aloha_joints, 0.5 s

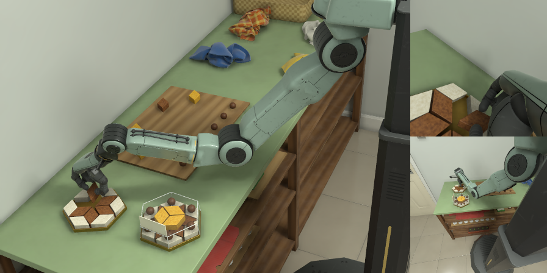R joints -27 38 68 -19 -75 32, 758 286 833, 0 0 -100, 100 -9 0, 15, tips 23 32 129, 23 79 130, 8 53 78, -13 50 69. Torso joints 582. Base. Camera -228 1336 1996, 39 -72 -58, -90 -42 -8
[-0.466, 0.669, 1.190, -0.337, -1.305, 0.558, 0.13, 0.023, 0.032, 0.129, 0.023, 0.079, 0.130, 0.008, 0.053, 0.078, -0.013, 0.050, 0.069, 0.582, 0.000, 0.000, 0.000]

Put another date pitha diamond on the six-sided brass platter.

[-0.469, 0.667, 1.123, -0.362, -1.251, 0.615, 0.00, 0.023, 0.034, 0.127, 0.024, 0.074, 0.128, 0.008, 0.053, 0.078, -0.013, 0.050, 0.070, 0.582, 0.000, 0.000, 0.000]
